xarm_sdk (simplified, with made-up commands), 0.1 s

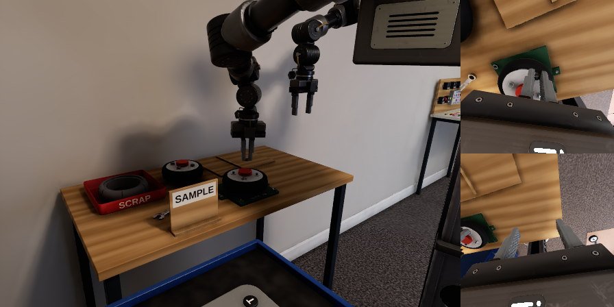R 440 -300 1066, 0 0 -100, -26 -96 0, 70. L 499 -21 938, 1 0 -100, -71 -70 0, 12. Base. Camera -46 770 1255, 59 -75 -30, -79 -62 1
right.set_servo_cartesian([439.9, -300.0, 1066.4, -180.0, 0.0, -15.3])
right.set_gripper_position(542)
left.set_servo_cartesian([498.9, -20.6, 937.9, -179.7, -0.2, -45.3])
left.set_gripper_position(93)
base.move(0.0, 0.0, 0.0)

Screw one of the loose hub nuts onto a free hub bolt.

right.set_servo_cartesian([440.0, -299.8, 1066.4, -180.0, 0.0, -15.2])
left.set_servo_cartesian([489.8, -3.9, 938.7, -180.2, -0.1, -35.8])
left.set_gripper_position(0)
